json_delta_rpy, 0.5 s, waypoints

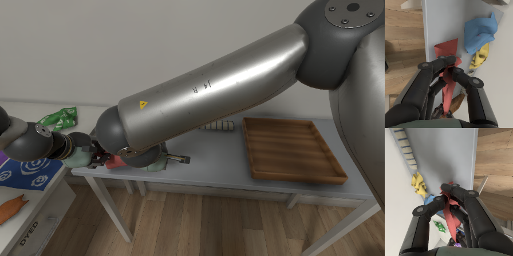R 505 146 110, 59 8 -81, -81 5 -58, 0, tips 0 -6 144, 23 -6 143, 0 9 148, -23 -6 143. L 501 325 106, 58 -9 -81, 81 5 58, 0, tips 0 6 146, 23 5 143, 0 -11 149, -23 6 144. Base. Camera 138 10 551, 75 7 -65, 9 -100 0

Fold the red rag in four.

{"right": {"position": {"x": 31.6, "y": -17.3, "z": 70.0}, "rotation": {"roll": 0.6, "pitch": 9.0, "yaw": 2.7}, "thumb": {"thumb_x": 0.0, "thumb_y": 10.7, "thumb_z": -5.1}, "index": {"index_x": 0.0, "index_y": -0.4, "index_z": -0.2}, "middle": {"middle_x": 0.0, "middle_y": -11.9, "middle_z": -4.7}, "ring": {"ring_x": 0.0, "ring_y": -0.5, "ring_z": -0.3}}, "left": {"position": {"x": 20.8, "y": -8.2, "z": 70.0}, "rotation": {"roll": -0.6, "pitch": 8.9, "yaw": 1.0}, "thumb": {"thumb_x": 0.0, "thumb_y": -14.3, "thumb_z": -7.3}, "index": {"index_x": 0.0, "index_y": 0.3, "index_z": -0.2}, "middle": {"middle_x": 0.0, "middle_y": 14.9, "middle_z": -5.6}, "ring": {"ring_x": 0.0, "ring_y": 0.5, "ring_z": -0.3}}, "base": {"forward": 0.1, "left": 0.0, "turn_left": 0.0}}
